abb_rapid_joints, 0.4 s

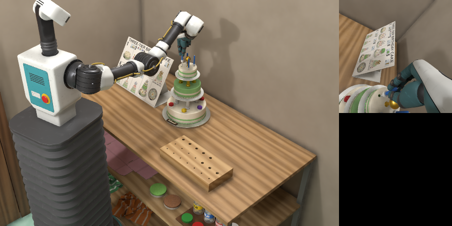R joints 75 10 48 36 -101 -49, 664 -239 393, 0 1 -100, 59 81 1, 0, tips 15 39 125, 24 52 126, 6 52 125, -10 41 61, -21 40 55. Torso joints 446. Base. Camera -1126 -1283 1443, 70 44 -57, 53 -85 0
MoveAbsJ [74.6,9.9,47.7,36.3,-100.9,-48.9], vmax, fine, tool0;
g_MoveTo 0.0;
Set_thumb [15.0,39.1,124.7];
Set_index [23.7,51.9,126.1];
Set_middle [5.7,52.3,125.5];
Set_ring [-9.6,41.0,60.7];
Set_little [-21.2,40.0,55.3];
Set_torso [446.4];
Set_base [0.0,0.0,0.0];

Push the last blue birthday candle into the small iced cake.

MoveAbsJ [74.2,10.5,47.4,38.1,-100.7,-48.4], vmax, fine, tool0;
Set_thumb [15.9,43.7,123.4];
Set_index [22.8,48.5,125.0];
Set_middle [5.6,50.1,124.5];
Set_ring [-9.7,40.4,61.2];
Set_little [-20.9,40.0,55.3];
